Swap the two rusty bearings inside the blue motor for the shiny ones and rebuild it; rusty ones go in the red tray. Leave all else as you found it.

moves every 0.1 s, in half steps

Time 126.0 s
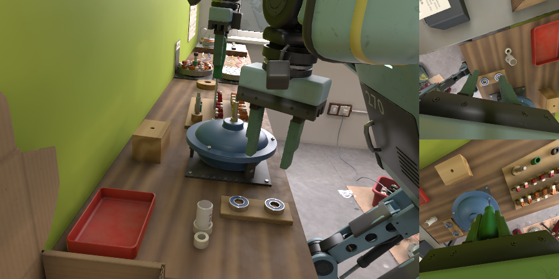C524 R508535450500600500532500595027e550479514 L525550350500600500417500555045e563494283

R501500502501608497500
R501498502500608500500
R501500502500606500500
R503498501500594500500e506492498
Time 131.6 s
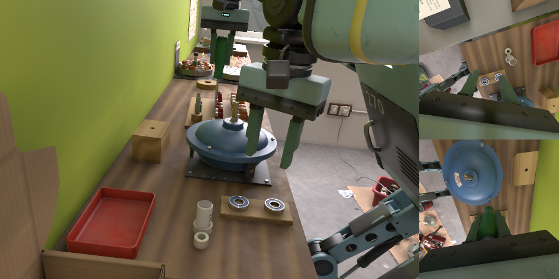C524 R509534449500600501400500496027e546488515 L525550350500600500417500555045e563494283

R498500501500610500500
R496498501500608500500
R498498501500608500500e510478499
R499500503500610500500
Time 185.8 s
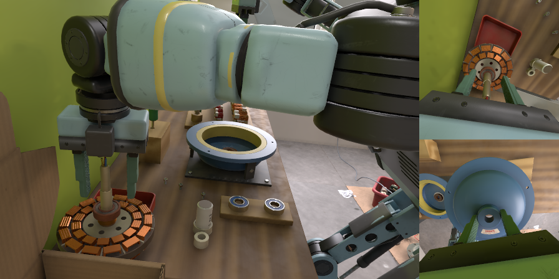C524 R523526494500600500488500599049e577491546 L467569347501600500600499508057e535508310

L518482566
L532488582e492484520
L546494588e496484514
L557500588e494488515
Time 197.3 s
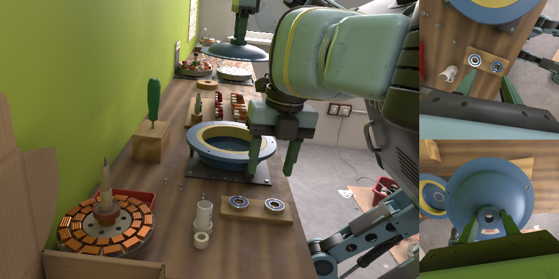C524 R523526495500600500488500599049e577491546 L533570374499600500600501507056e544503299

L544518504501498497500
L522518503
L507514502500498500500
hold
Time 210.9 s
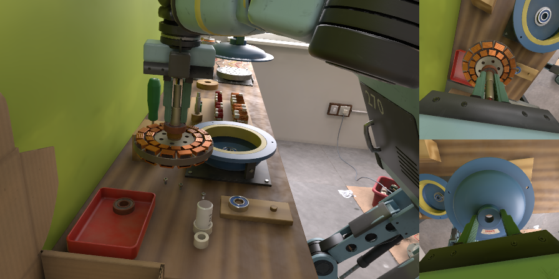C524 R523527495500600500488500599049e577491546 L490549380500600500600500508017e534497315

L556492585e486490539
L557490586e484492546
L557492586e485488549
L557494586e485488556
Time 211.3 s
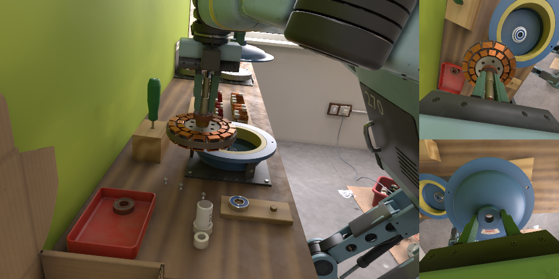C524 R523526495500600500488500599049e577491546 L502549398500600500600500508017e531495325

L554490585e488482559
L556492585e489488561
L553498583e491488566
L552508578e491498562
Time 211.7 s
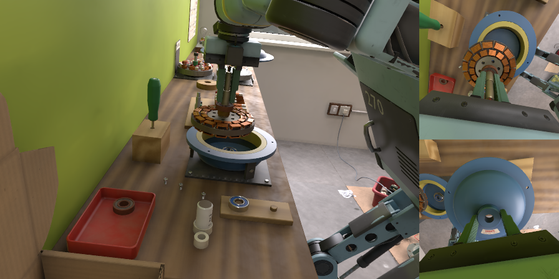C524 R523527495500600500488500599049e577491546 L513550417500600500600500508017e528493339

R502496499 L543520564e493502555
L531530549e494510544
L518534528e494516527
L511530513e496516512
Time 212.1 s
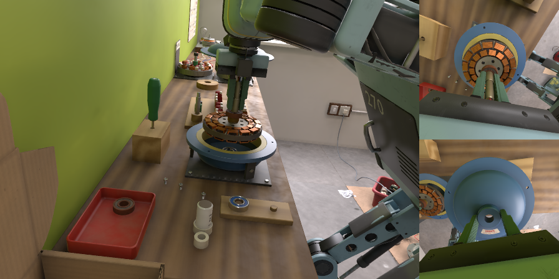C524 R523526495500600500488500599049e577491546 L519558426500600500600500508017e527496349

L504516505e497510505
L503504501e499502504
Le501496497
hold
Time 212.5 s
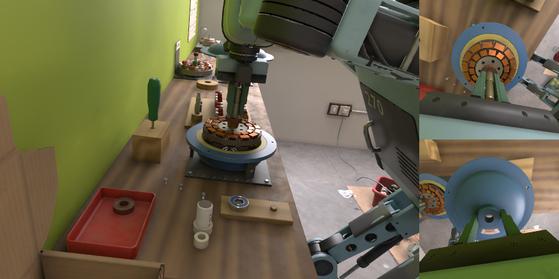C524 R523527495500600500488500599049e577491546 L520561426500600500600500508017e527497350

hold
hold
L502494499
L504496499
L504500499
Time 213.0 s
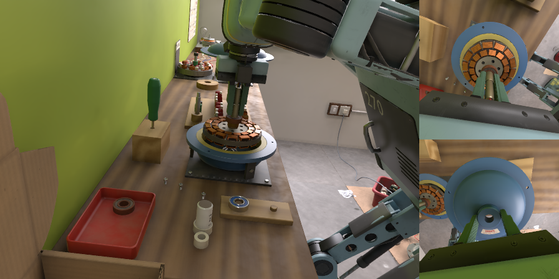C524 R523526495500600500488500599049e577491546 L520561426500600500600500508017e526497349

L502506499
L502514499
L502516499
L502514499
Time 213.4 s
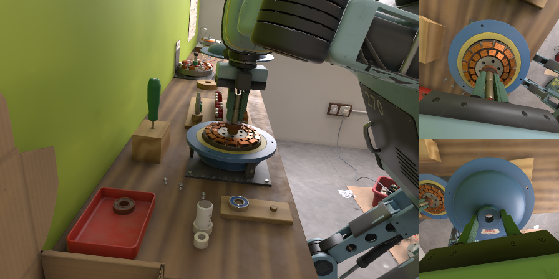C524 R523526495500600500488500599049e577491546 L520564426500600500600500508017e526500350

L502512499
L502510499
L500504500
L502500499e500498500
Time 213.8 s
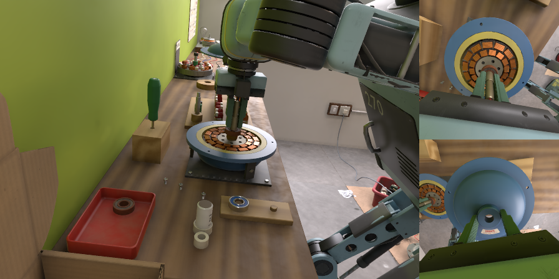C524 R523526495500600500488500599049e577491546 L520569426500600500600500508017e526502350

L502496499e500496500
L502494499e500496500
Le500498500
hold
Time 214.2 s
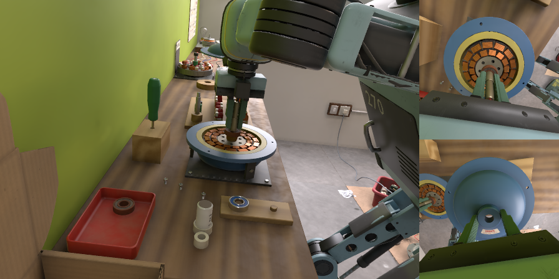C524 R523527495500600500488500599049e577491546 L520569426500600500600500508017e526502350

hold
L502502499500500500540
hold
hold
hold
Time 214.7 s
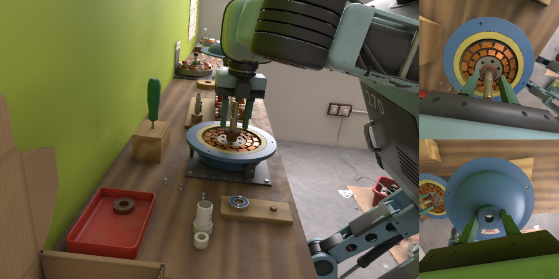C524 R524526494500600500488500599049e577491546 L520569426500600500600500508044e526502350

hold
hold
L500500500
L500498500502500499500
L500496500
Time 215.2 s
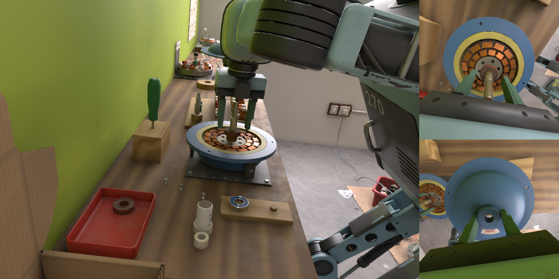C524 R523526495500600500488500599049e577491546 L520569426500600500600500508057e526502349

L500492500507498502500
L501490502516494503500
L501492502525492504500e502500457
L499494503532490506500
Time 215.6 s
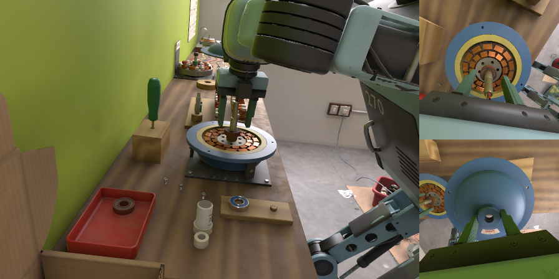C524 R523526495500600500488500599049e577491546 L520568426498600508599501511057e526502344

L499492503534488507500
L499492503536488507500
L499492504536490507500
L499496503533490504500
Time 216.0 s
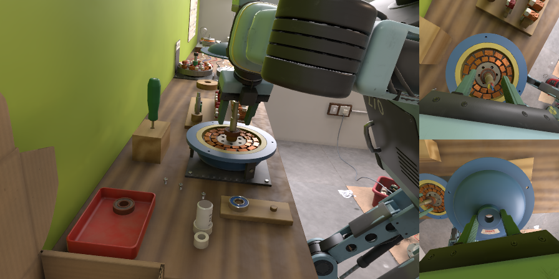C524 R523526494500600500488500599049e577491546 L520566427491593536598502521057e527506331

L501500502526492502500
L501502502520496502500
L501504502
L500504500
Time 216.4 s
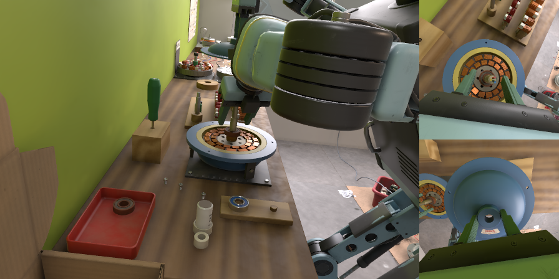C524 R523526494500600500488500599049e577491546 L520567428488587548597500525057e529511324

L500502500500500500500
hold
hold
L499506498
L499514498
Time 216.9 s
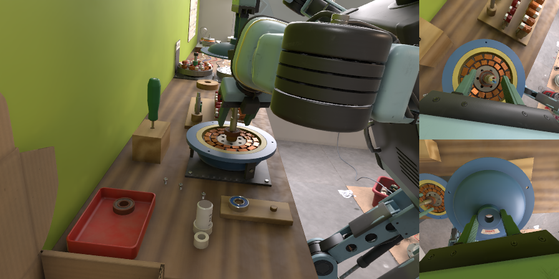C524 R523526494500600500488500599049e577491546 L520568428488587548597500525057e529511324

L499520498
L500520500
L500516500
L500510500
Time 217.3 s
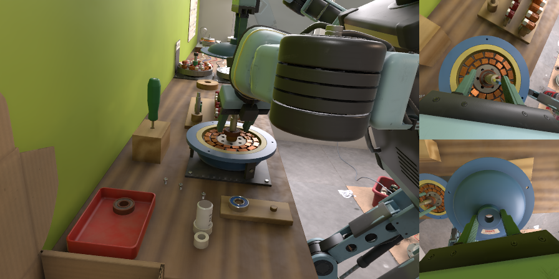C524 R523526494500600500488500599049e577491546 L520572427488587548597500524057e529514324

hold
L502502499
L502500499500498500460
L500500500500498500460
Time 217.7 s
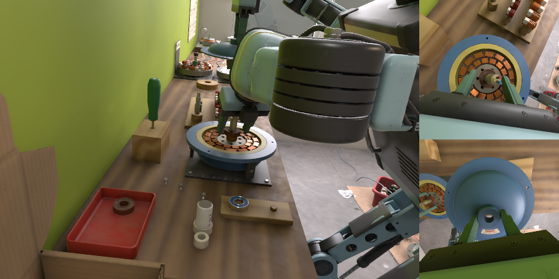C524 R523526494500600500488500599049e577491546 L520572427488587548597500525057e529514324

L500500500500500500460
L500500500500500500460
hold
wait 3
L500496500
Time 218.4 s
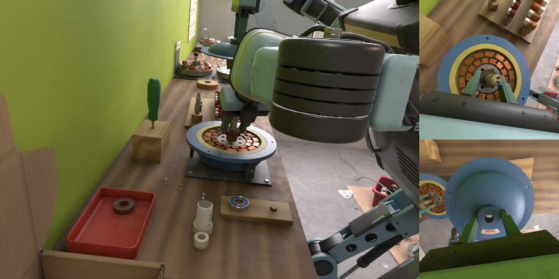C524 R523526495500600500488500599049e577491546 L520572427488587548597500525038e529514324

L500492500e500488500
L500482500
L502472499
L502456499
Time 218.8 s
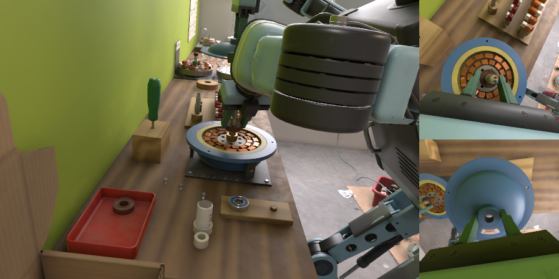C524 R523526495500600500488500599049e577491546 L520569427488587548597500525038e529511324

L502442499
L502428499
L501422497e507454496
L496426493
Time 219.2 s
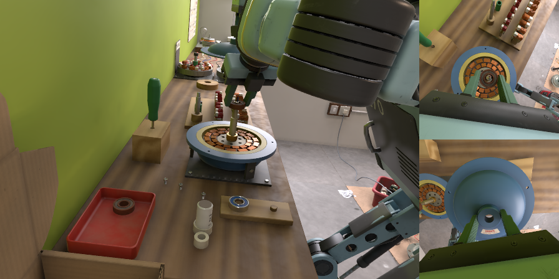C524 R523526494500600500488500599049e577491546 L520552427487587548597500525038e530504323

L489438485500498500500
L476464466500496500500
L461486446500492500500
L447510429500488500500
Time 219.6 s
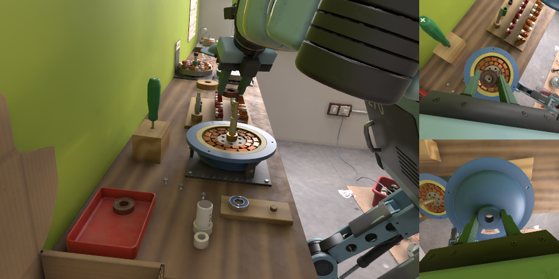C524 R523526495500600500488500599049e577491546 L513546419486587548596500530038e533500317

L439526419500488500500e526522440
L438532415500486500500e529520442
L438532415498486501500
L438530415498486501500
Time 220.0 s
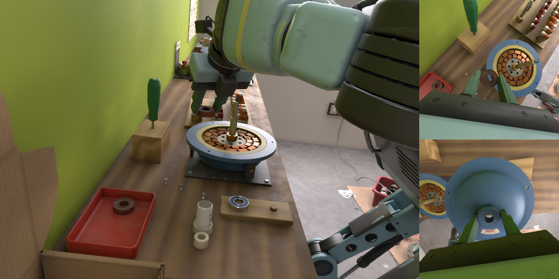C524 R523526494500600500488500599049e577491546 L500553401481587545592500539038e538505305

L435532414500486500500
L435532414500486500500
L437532414500486500500
L438530415501486502500e524514471
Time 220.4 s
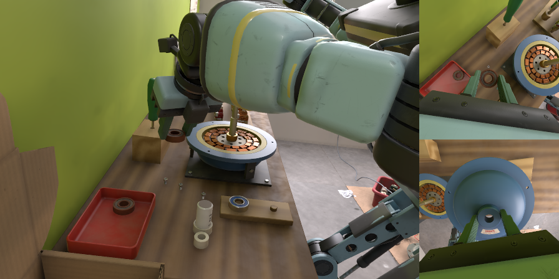C524 R523526494500600500488500599049e577491546 L486560382477587544588499548038e544511297

L437530414501486502500e518512479
L438528415500488500500e514514485
L438532415500488500500
L445534426501488502500
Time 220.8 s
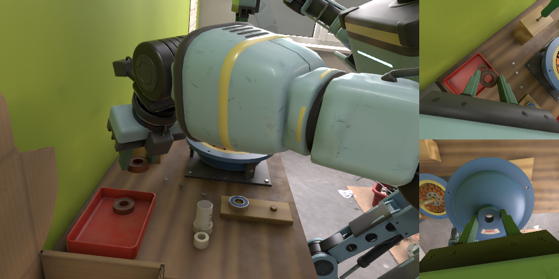C524 R523526494500600500488500599049e577491546 L472567364473587542583499556038e547514293

L453534436501488502500
L469530458
L482526477498496501500
L490518491
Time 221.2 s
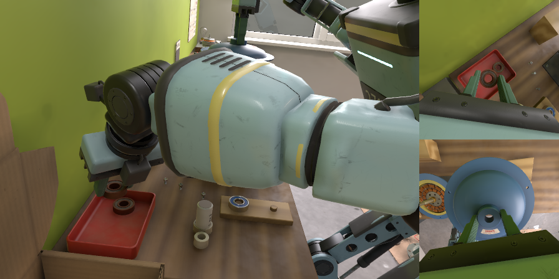C524 R523526494500600500488500599049e577491546 L466573356470587540580500560038e548518293

L497510497
hold
hold
L502508499
L501518497
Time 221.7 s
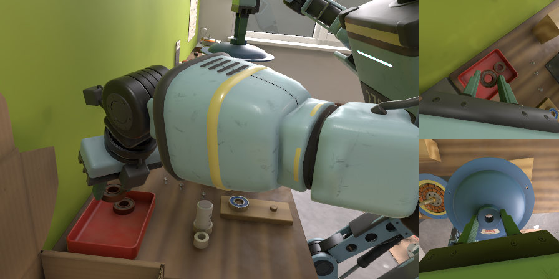C524 R523526495500600500488500599049e577491546 L466575356470587540580500560038e547519293

L500534494
L500544494
L501552496
L501548496
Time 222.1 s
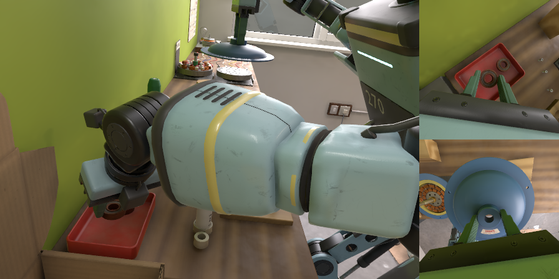C524 R523526494500600500488500599049e577491546 L466583355470587540580500560038e548522293

L499540498
L500528500
L500516500e500500500
L502508499
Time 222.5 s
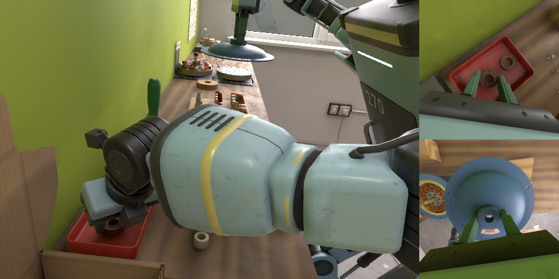C524 R523526494500600500488500599049e577491546 L466590355470587540580500560038e547525294

hold
L500498500
hold
hold
L500500500502500499514
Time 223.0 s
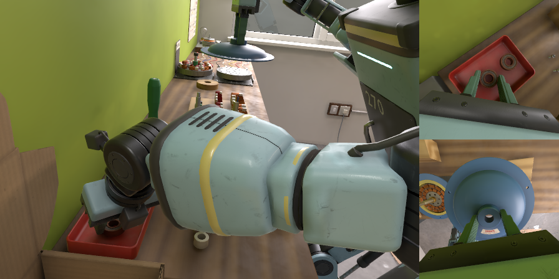C524 R523526494500600500488500599049e577491546 L466590355470587540580500560038e547525294

hold
hold
hold
L500498500
